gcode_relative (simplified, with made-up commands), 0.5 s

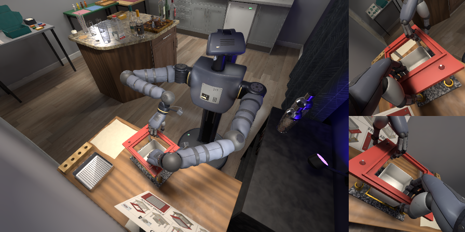R 442 -178 192, 2 3 -100, 96 -26 2, 20, tips 15 30 124, 21 65 125, 4 65 125, -13 65 122, -27 62 109. L 589 -81 193, -4 -1 -100, 27 96 -2, 55, tips 15 -12 124, 21 -81 125, 4 -81 125, -12 -82 122, -27 -77 109. Base. Camera 860 159 950, -57 -32 -75, -46 89 -2

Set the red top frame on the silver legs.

T1 G91 G1 X-0.1 Y-0.8 Z-0.4 A0.0 B-0.1 C0.3 S26.3
T1 M100 (thumb) -2.1 -26.8 7.7
T1 M100 (index) 0.8 13.3 3.0
T1 M100 (middle) -0.4 13.6 4.0
T1 M100 (ring) -0.4 8.3 1.3
T1 M100 (little) 0.0 4.2 0.0
T2 G91 G1 X-0.2 Y-0.3 Z-0.9 A0.2 B-0.1 C-0.1 S61.3
T2 M100 (thumb) -0.5 29.4 4.0
T2 M100 (index) 0.0 -18.3 2.1
T2 M100 (middle) -0.2 -12.8 1.8
T2 M100 (ring) 0.3 -7.9 0.0
T2 M100 (little) -0.1 -4.3 0.0
